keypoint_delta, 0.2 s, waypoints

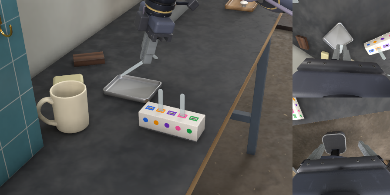R 308 295 946, 0 100 0, 46 0 89, 110. L -11 444 935, -24 97 7, 33 15 -93, 9. Camera 552, -1 51 86, 100 3 0

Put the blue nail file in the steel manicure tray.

R500500499 L530557542427468475440476470
